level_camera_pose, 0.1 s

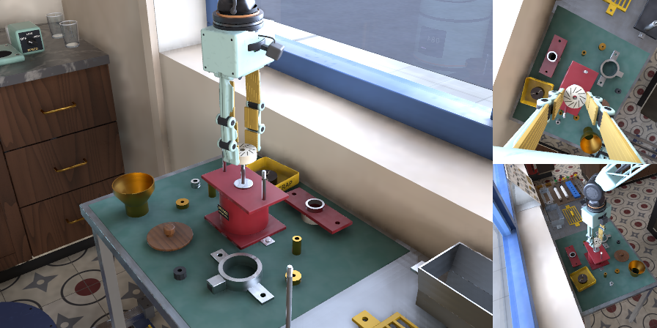R -19 485 933, 0 100 -1, -60 0 -80, 57. Base. Camera 677, -1 49 87, 100 2 0
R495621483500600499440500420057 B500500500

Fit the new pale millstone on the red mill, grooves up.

R495625483500600500441500419047
